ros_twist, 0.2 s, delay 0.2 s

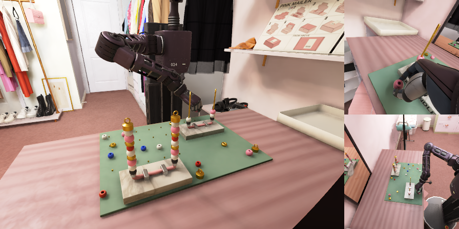R 367 -23 67, -20 37 -91, 88 47 0, 8, tips 12 25 104, 13 55 105, 6 36 55, -8 33 50, -18 33 45. Base. Camera 992 -435 370, -83 38 -41, 41 91 1

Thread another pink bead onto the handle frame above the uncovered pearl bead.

twist: {linear: {x: 0.088, y: -0.043, z: 0.195}, angular: {x: 0.01, y: -0.01, z: -0.48}}
gripper: {position: 0.000}
thumb: {thumb_x: 0.000, thumb_y: 0.000, thumb_z: 0.000}
index: {index_x: 0.000, index_y: 0.000, index_z: 0.000}
middle: {middle_x: 0.000, middle_y: 0.000, middle_z: 0.000}
ring: {ring_x: 0.000, ring_y: 0.000, ring_z: 0.000}
little: {little_x: 0.000, little_y: 0.000, little_z: 0.000}
cmd_vel: {linear: {x: 0.000, y: 0.000}, angular: {z: 0.00}}
